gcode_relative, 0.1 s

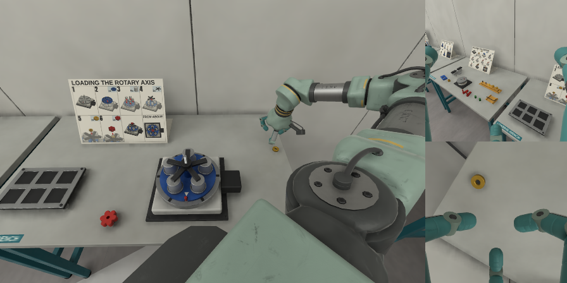R 296 -638 130, 15 -17 -97, 56 83 -6, 48, tips 0 -34 136, 27 15 133, -27 16 133. L 441 368 635, 99 -10 -7, -6 -90 43, 142, tips 0 82 147, 71 -41 147, -71 -41 147. Base. Head -46 46. Camera 79 -59 674, 48 -50 -72, -72 -70 0

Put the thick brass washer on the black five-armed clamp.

T1 G91 G1 X-2.1 Y-5.5 Z-6.7 A1.2 B1.2 C0.9 S44.8
T1 M100 (thumb) 0.0 -6.2 1.1
T1 M100 (index) 3.8 2.8 1.9
T1 M100 (middle) -2.3 0.4 2.0
